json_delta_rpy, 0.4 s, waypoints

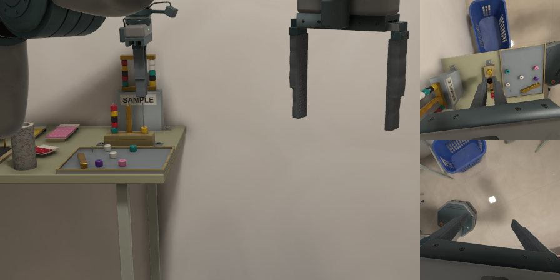R 389 -460 1036, 0 0 -100, 0 -100 0, 128. L 788 289 938, 0 0 -100, -84 -55 0, 15. Camera -477 -885 1244, 77 59 -25, 60 -80 -2

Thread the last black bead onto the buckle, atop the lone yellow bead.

{"right": {"position": {"x": 0.4, "y": 0.5, "z": 0.1}}, "left": {"position": {"x": 0.3, "y": -0.7, "z": -38.3}, "grip": 0.08}}
